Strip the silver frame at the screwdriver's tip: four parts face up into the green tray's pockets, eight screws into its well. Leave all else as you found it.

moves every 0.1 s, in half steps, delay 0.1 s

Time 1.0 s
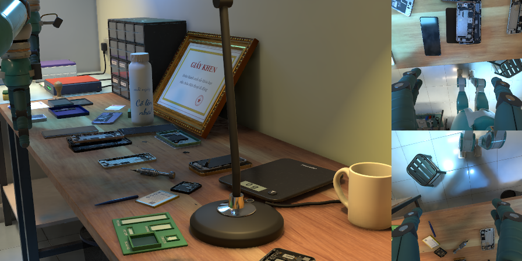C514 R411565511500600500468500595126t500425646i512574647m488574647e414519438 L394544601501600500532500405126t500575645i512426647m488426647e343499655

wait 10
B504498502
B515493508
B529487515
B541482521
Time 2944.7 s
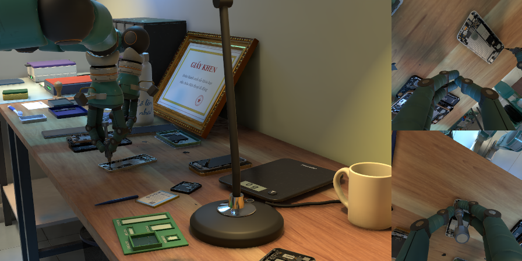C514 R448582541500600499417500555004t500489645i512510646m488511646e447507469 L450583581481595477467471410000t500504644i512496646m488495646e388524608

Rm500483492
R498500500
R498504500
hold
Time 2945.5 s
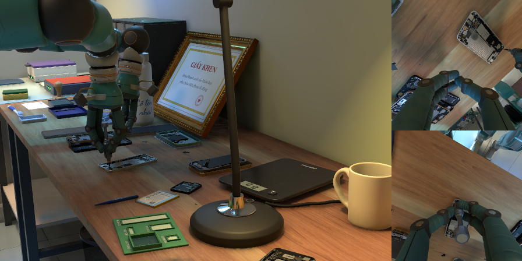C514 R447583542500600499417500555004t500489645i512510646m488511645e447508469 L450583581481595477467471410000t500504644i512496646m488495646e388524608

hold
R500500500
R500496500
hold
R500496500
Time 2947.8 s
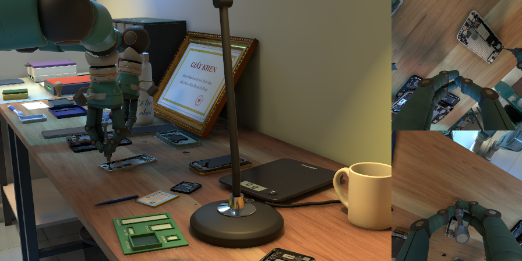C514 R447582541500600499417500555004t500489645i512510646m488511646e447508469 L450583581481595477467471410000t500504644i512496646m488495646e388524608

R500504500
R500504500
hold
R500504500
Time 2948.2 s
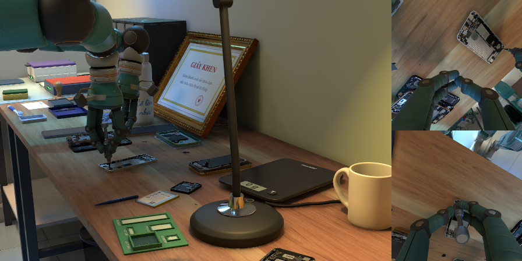C514 R447583542500600499417500555004t500489645i512510646m488511645e447508469 L450583581481595477467471410000t500504644i512496646m488495646e388524608

hold
hold
R500500498
R500496498
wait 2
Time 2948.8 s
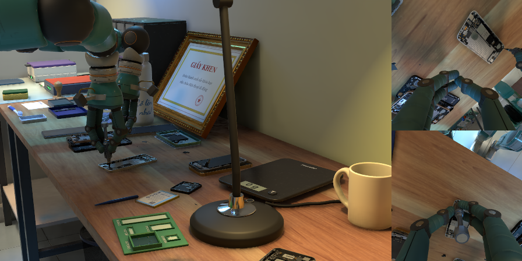C514 R447582541500600499417500555004t500489645i512510646m488511646e447508469 L450583581480595477467471410000t500504644i512496646m488495646e388524608

R502498500
hold
R502500500
R500504500
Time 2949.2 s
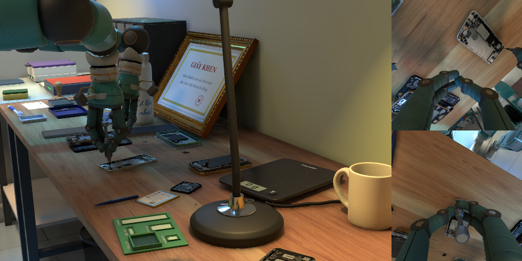C514 R448582541500600499417500555004t500489645i512510646m488511646e447508469 L450583581481595477467471410000t500504644i512496646m488495646e388524608

hold
R500504498
R500506498
R500508500
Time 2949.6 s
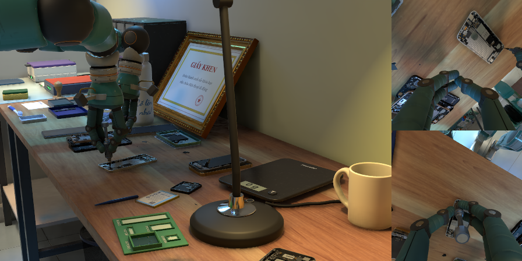C514 R448583541500600500417500555004t500489645i512510646m488511645e447508468 L450583581481595477467471410000t500504644i512496646m488495646e388524608

hold
hold
hold
hold
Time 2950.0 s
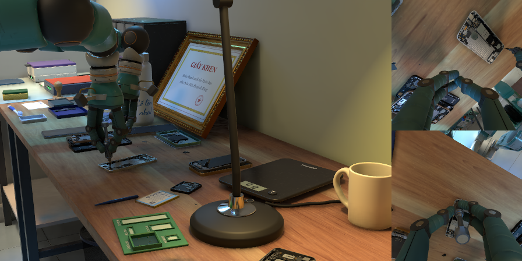C514 R448583541500600500417500555004t500489645i512510646m488511645e447508469 L450583581481595477467471410000t500504644i512496646m488495646e388524608

R500500498
R500496498
R500496500
hold
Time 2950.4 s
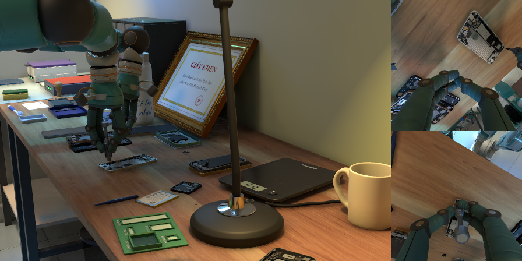C514 R448582541500600499417500555004t500489645i512510646m488511645e447508468 L450583581480595477467471410000t500504644i512496646m488495646e388524608

R504498497
R505500495
R506502497
hold
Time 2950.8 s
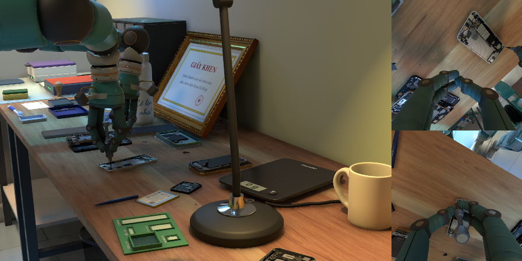C514 R449582541500600499417500555004t500489645i512510646m488511645e447508468 L450583581481595477467471410000t500504644i512496646m488495646e388524608

R500504500
hold
R500504500
R500504500
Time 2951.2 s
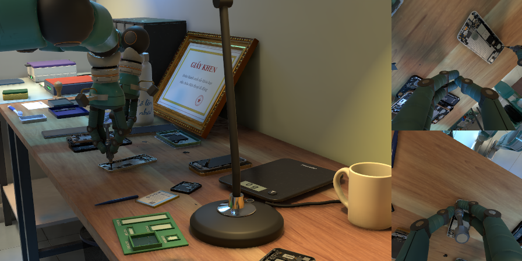C514 R449583540500600499417500555004t500489645i512510646m488511645e447508468 L450583581481595477467471410000t500504644i512496646m488495646e388524608

hold
hold
hold
R500496500
R500492500
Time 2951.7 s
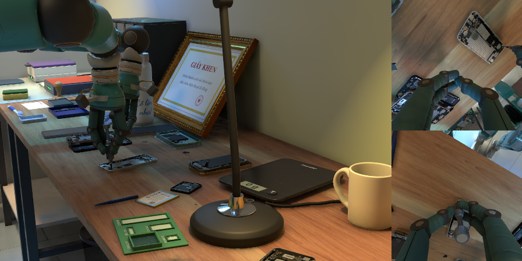C514 R449583540500600499417500555004t500489645i512510646m488511645e447508468 L450583581481595477467471410000t500504644i512496646m488495646e388524608

R500492500
hold
R500500502
Re500496500
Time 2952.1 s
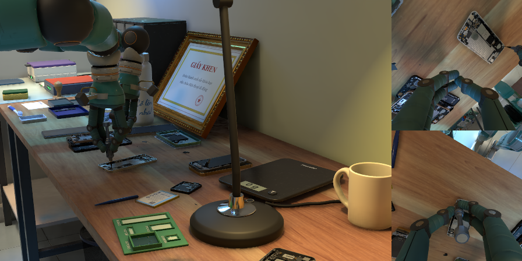C514 R449582540500600499417500555004t500489645i512510646m488511645e447508468 L450583581481595477467471410000t500504644i512496646m488495646e388524608

hold
R500502500
R500504500
R498506500
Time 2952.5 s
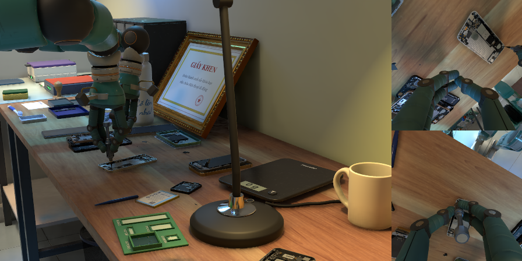C514 R449583541500600499417500555004t500489645i512510646m488511645e447508468 L450583581481595477467471410000t500504644i512496646m488495646e388524609

R500504500
R500502500
R500502500
hold
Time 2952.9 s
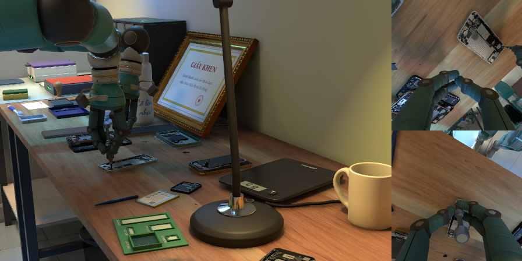C514 R449583541500600499417500555004t500489645i512510646m488511645e447508468 L450583581481595477467471410000t500504644i512496646m488495646e388524609

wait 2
R500496500
R500492500
R500486500
R500484500500504500500
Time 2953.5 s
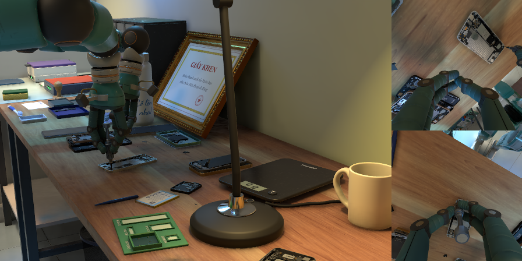C514 R448582541500600499417500555004t500489645i512510646m488511645e447507468 L450583581481595477467471410000t500504644i512496646m488495646e388524609

R498488500500528500500
R498496498500554500500e499494496
R498500498502566500500
R498500498500566500500
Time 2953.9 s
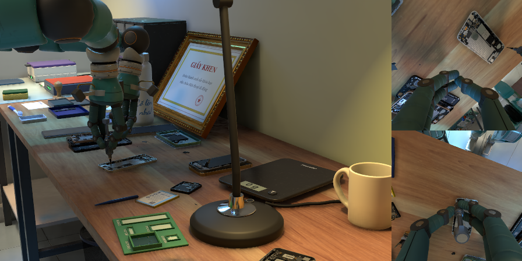C514 R448580541500600499429500571004t500489645i512510646m488511645e447506468 L450583581481595477467471410000t500504644i512496646m488495646e388524609

R496500501500566500500e499492504
R496500501500568500500
R496500501500568500500
R496502501500568500500
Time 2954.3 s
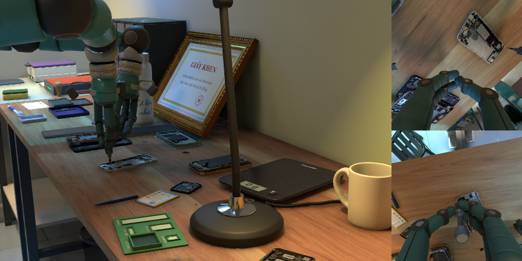C514 R448580541500600500472500596004t500489645i512510646m488511645e447505468 L450582581481595477467471410000t500504644i512496646m488495646e388524608

R496500503502568500500
R496500503502562500500e500496500
R498500500500540500500
R500498500
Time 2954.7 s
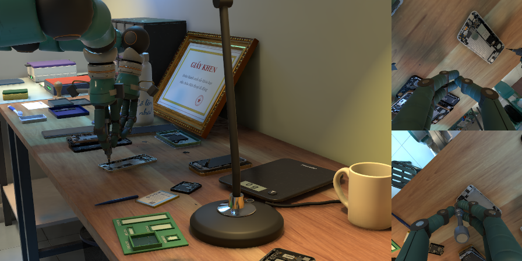C514 R447581541500600500524500597004t500489645i512510646m488511645e447505468 L450583581480595477467471410000t500504644i512496646m488495646e388524608

hold
hold
R498500502500536500500
R498500502500574500500
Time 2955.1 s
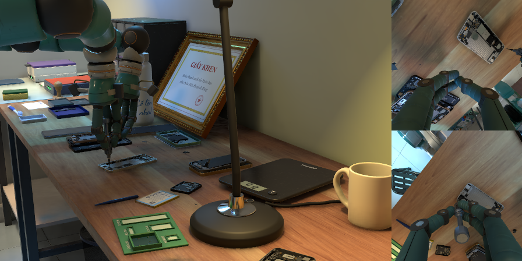C514 R447580541500600500529500596004t500489645i512510646m488511645e447505468 L450583581481595477467471410000t500504644i512496646m488495646e388524608

R499500504500588500500e499492506
R501500504500590500500
R501500504500590500500
R500500502500590500500
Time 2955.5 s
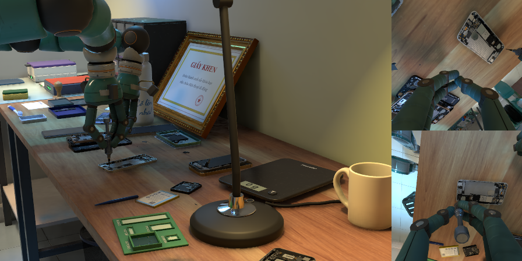C514 R447580542500600499581500559004t500489645i512510646m488511645e447504470 L450583581481595477467471410000t500504644i512496646m488495646e388524608

R501500504502590500500e499492506
R501500504502590500500
R503498504500590500500
R505498503500590500500
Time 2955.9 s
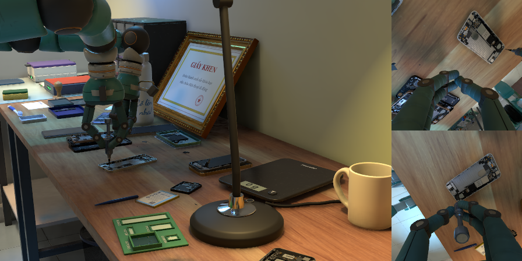C514 R447581543500600500600500496004t500489645i512510646m488511645e447503470 L450583581480595477467471410000t500504644i512496646m488495646e388524608

R502500502500590500500
R502500502500590500500e499494506
R504500501500590500500
R504500501500584500500
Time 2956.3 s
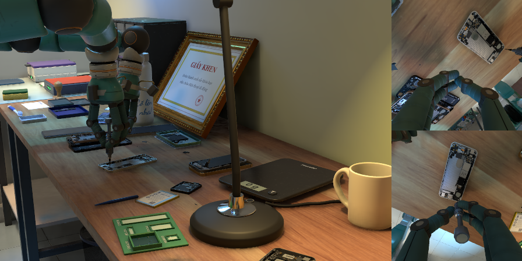C514 R447580543500600500576500436004t500489645i512510646m488511645e447502471 L450583581481595477467471410000t500504644i512496646m488495646e388524608

R502506500500554500500
R500508500
R500510498
R500510498
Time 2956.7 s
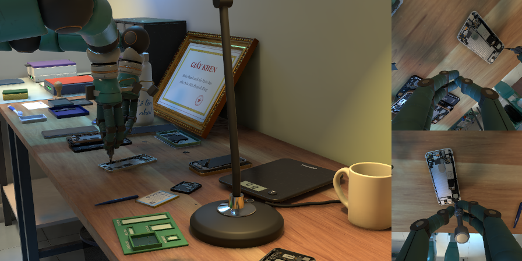C514 R448582543500600500552500415004t500489645i512510646m488511645e447503471 L450583581481595477467471410000t500504644i512496646m488495646e388524608

R500508500
hold
R500502500
R500504500
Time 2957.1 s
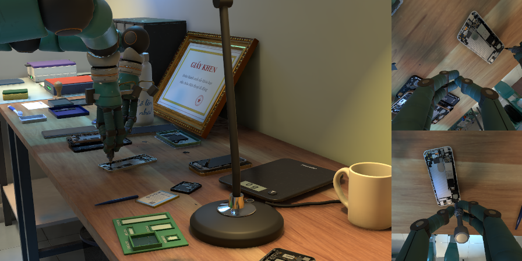C514 R448583543500600500552500415004t500489645i512510646m488511645e447504471 L450583581481595477467471410000t500504644i512496646m488495646e388524608

hold
hold
R500498500
R500494500
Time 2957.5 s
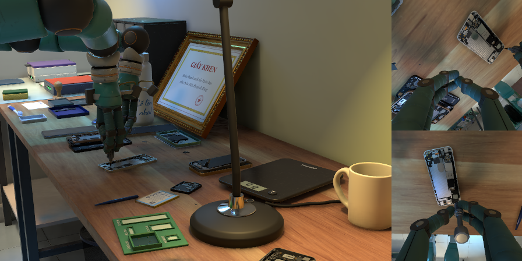C514 R448583543500600500552500415004t500489645i512510646m488511645e447504471 L450583581481595477467471410000t500504644i512496646m488495646e388524608

R500494500
hold
R500498498
hold
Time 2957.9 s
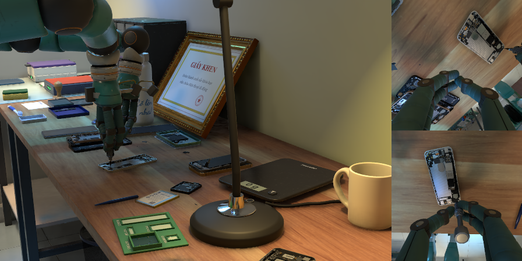C514 R448582543500600500552500415004t500489645i512510646m488511645e447504471 L450583581481595477467471410000t500504644i512496646m488495646e388524608

R500502498
hold
R500504500
R502504500
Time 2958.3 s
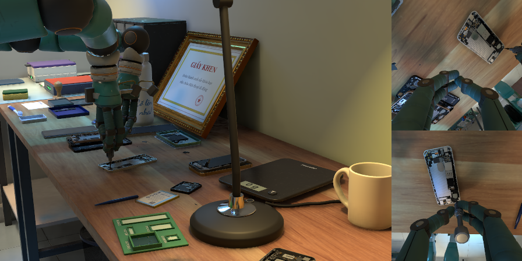C514 R448582543500600500552500415004t500489645i512510646m488511645e447504471 L450583581481595477467471410000t500504644i512496646m488495646e388524608

R500504500
R500504500e499492504
Re499492504
hold
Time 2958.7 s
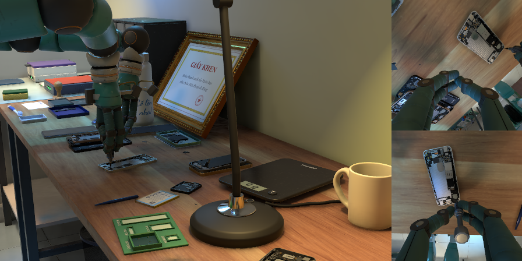C514 R448583543500600500552500415004t500489645i512510646m488511645e447503471 L450582581481595477467471410000t500504644i512496646m488495646e388524608

hold
hold
R500502500500472500500
R498502498500440500500
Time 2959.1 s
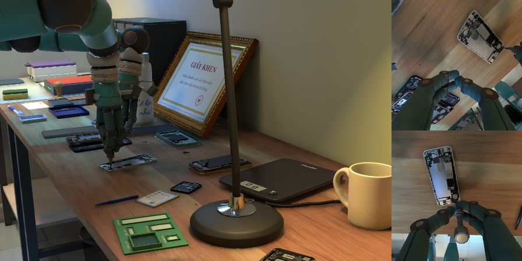C514 R448583543500600500559500419004t500489645i512510646m488511645e447503471 L450583581480595477467471410000t500504644i512496646m488495646e388524608

R496504499500416500500
R496504499500402500500
R495504497498396500500e500500500
R497504496498396500500
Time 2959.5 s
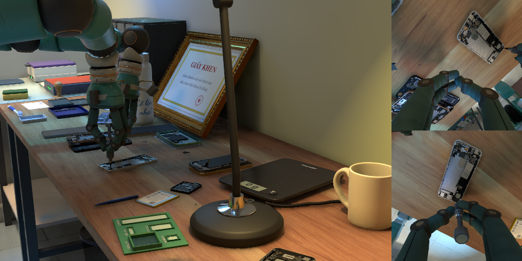C514 R447583542500600500596500473004t500489645i512510646m488511645e447504471 L450583581481595477467471410000t500504644i512496646m488495646e388524608

R497504496500396500500
R497504494500396500500
R499504494498396500500e501506494
R499504496498402500500
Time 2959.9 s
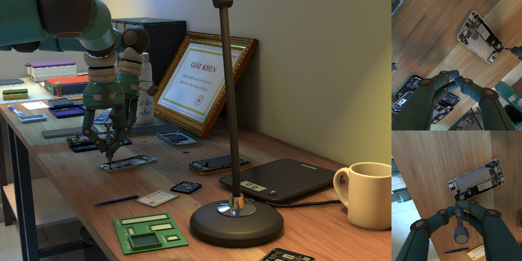C514 R447583542500600500588500547004t500489645i512510646m488511645e447505470 L450583581481595477467471410000t500504644i512496646m488495646e388524608

R499504496498438500500
R500504498500476500500
hold
hold
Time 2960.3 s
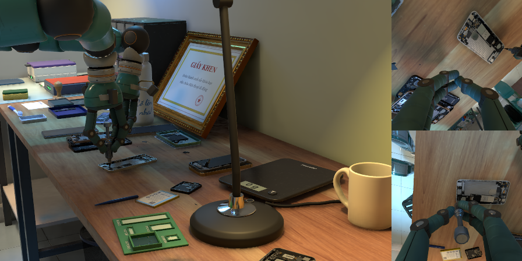C514 R447583542500600500572500569004t500489645i512510646m488511645e447506469 L450583581481595477467471410000t500504644i512496646m488495646e388524608

hold
hold
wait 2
R502504498498494502500
R502504498498470502500
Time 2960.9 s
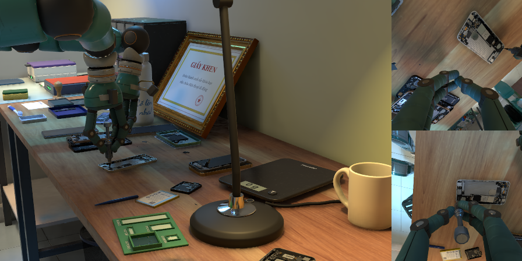C514 R447583541500600500571500570004t500489645i512510646m488511645e447506469 L450583581481595477467471410000t500504644i512496646m488495646e388524608

R500502498500442500500e500498500
R499504496500418500500
R501504496500402500500
R504502497500396500500e500502500
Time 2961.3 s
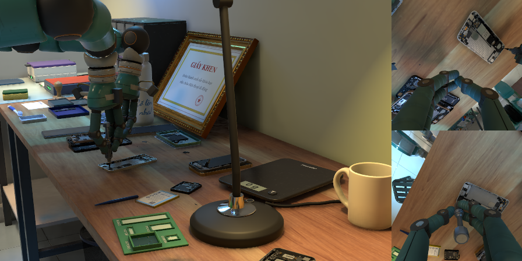C514 R447583541500600500524500597004t500489645i512510646m488511645e447506468 L450583581481595477467471410000t500504644i512496646m488495646e388524609

R504502497498394500500
R502502498498394500500
R502504500500396500500e500502500
R504504499500396500500
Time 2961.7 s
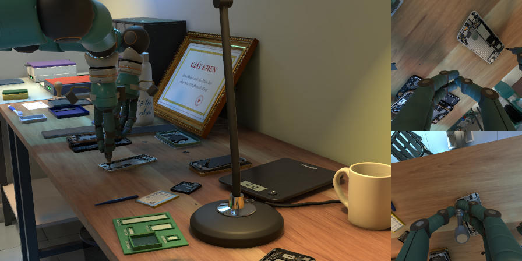C514 R447583541500600500450500586004t500489645i512510646m488511645e447506468 L450583581481595477467471410000t500504644i512496646m488495646e388524608

R504502499500404500500
R502502500500438500500
hold
hold
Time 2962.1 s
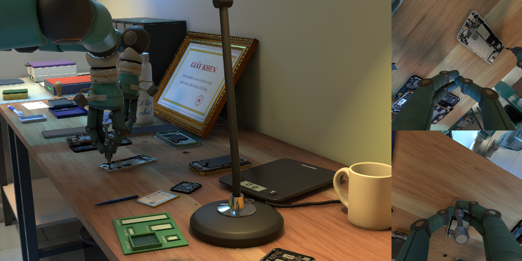C514 R448583541500600500416500554004t500489645i512510646m488511645e447507468 L450583581480595477467471410000t500504644i512496646m488495646e388524608

hold
hold
hold
hold
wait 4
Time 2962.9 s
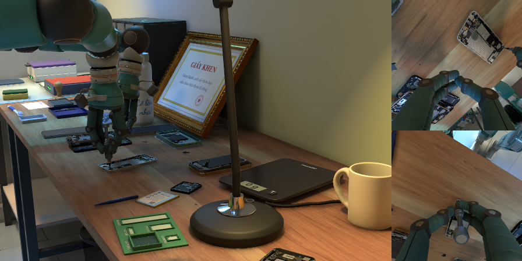C514 R448583541500600500416500554004t500489645i512510646m488511645e447507468 L450583581481595477467471410000t500504644i512496646m488495646e388524608

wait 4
R500498500
R500494500
R500494500
R500496500500500500500
